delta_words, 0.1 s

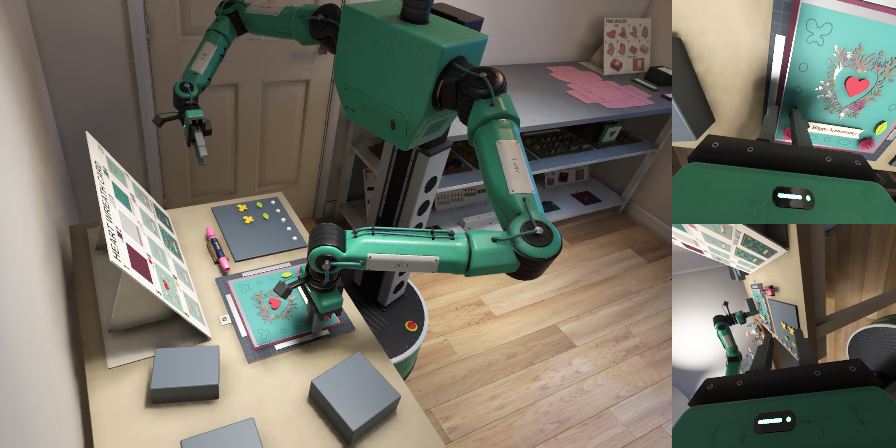R -269 721 1145, 39 44 -81, -18 90 40, 31. L 64 787 661, 0 100 0, -44 0 90, 20. Base. Camera 1666, 9 62 78, 99 -14 0

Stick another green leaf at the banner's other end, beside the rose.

R near 1 tipaway 0 L left 1 up 12 away 2 cw 1 open 1 B500500500
